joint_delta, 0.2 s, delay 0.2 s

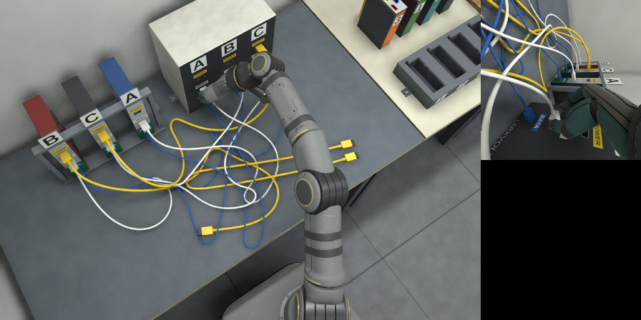R joints 36 52 32 50 27 65 -129, 655 -80 100, 60 4 -80, 0 100 5, 6, tips 13 26 104, 13 51 105, 6 38 52. Torso joints 443. Base. Camera 92 179 1127, 32 -21 -92, -55 -84 0

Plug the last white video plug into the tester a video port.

R491514496475495506504494t503534482i507466480 B500500500
